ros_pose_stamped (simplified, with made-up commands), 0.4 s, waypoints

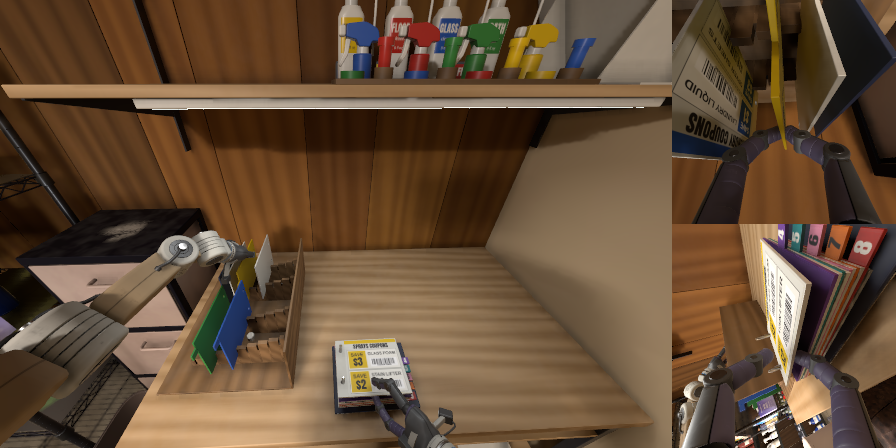R 335 -106 895, 78 50 -39, -44 -2 -90, 22, tips 0 -20 146, 0 18 146. L 705 288 1003, 72 1 -70, 0 100 0, 0, tips 0 7 145, 0 -7 146. Base. Head -2 32. Camera 105 -3 1502, 85 -3 -53, -3 -100 0
right_pose: {position: {x: 0.3350, y: -0.1059, z: 0.8949}, orientation: {x: -0.683, y: 0.477, z: -0.211, w: 0.512}}
right_gripper: {position: 0.0223}
right_thumb: {thumb_x: 0.0000, thumb_y: -0.0205, thumb_z: 0.1461}
right_index: {index_x: 0.0000, index_y: 0.0184, index_z: 0.1458}
left_pose: {position: {x: 0.7045, y: 0.2882, z: 1.0030}, orientation: {x: -0.001, y: 0.922, z: 0.003, w: 0.388}}
left_gripper: {position: 0.0000}
left_thumb: {thumb_x: 0.0000, thumb_y: 0.0066, thumb_z: 0.1450}
left_index: {index_x: 0.0000, index_y: -0.0070, index_z: 0.1459}
base: {forward: 0.0000, left: 0.0000, turn_left: 0.000}
head: {pan: -0.033, tilt: 0.559}

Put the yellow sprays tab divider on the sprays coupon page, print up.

right_pose: {position: {x: 0.3083, y: -0.1356, z: 0.9147}, orientation: {x: -0.667, y: 0.496, z: -0.130, w: 0.541}}
right_gripper: {position: 0.0258}
right_thumb: {thumb_x: 0.0000, thumb_y: -0.0209, thumb_z: 0.1458}
right_index: {index_x: 0.0000, index_y: 0.0210, index_z: 0.1468}
left_pose: {position: {x: 0.7031, y: 0.2877, z: 1.0206}, orientation: {x: -0.001, y: 0.922, z: 0.004, w: 0.388}}
left_thumb: {thumb_x: 0.0000, thumb_y: -0.0201, thumb_z: 0.1284}
left_index: {index_x: 0.0000, index_y: 0.0316, index_z: 0.1176}
base: {forward: 0.0001, left: 0.0001, turn_left: 0.000}
head: {pan: -0.032, tilt: 0.560}
